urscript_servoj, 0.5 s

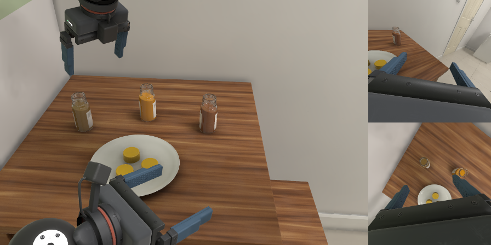R joints 108 26 -112 63 -81 67 32, 1074 -200 969, 34 2 -94, 6 -100 0, 110. L joints 71 33 -82 103 135 -24 117, 742 -150 872, 0 -98 -18, -100 0 0, 110. Torso joints 519. Camera 472 75 1266, 61 -53 -59, -66 -76 1
servoj([1.8762, 0.4506, -1.9550, 1.0983, -1.4055, 1.1746, 0.5643]) # right
rq_move(0) # right
servoj([1.2317, 0.5795, -1.4243, 1.8046, 2.3481, -0.4174, 2.0405]) # left
rq_move(0) # left
set_torso([0.519])

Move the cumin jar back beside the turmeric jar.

halt
